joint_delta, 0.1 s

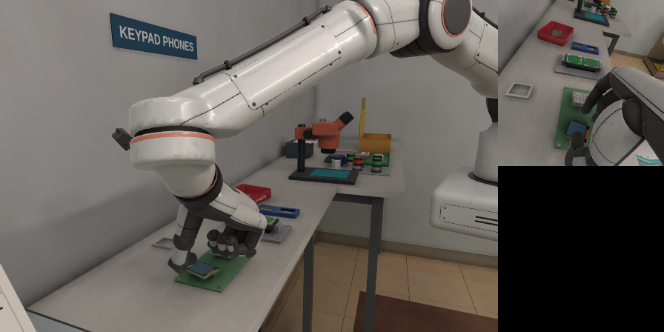R joints -67 65 52 -68 114 131, 455 535 792, 35 1 -94, 2 -100 0, 21, tips 24 37 155, 24 96 156, 9 62 106, -14 57 94, -31 55 85. Torso joints 473. Base. Camera 54 887 1070, 63 -75 -21, -77 -64 -2

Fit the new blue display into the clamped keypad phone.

R500509491501498500500t500500500i500500500m500500500r500500499l501500499 B500500500
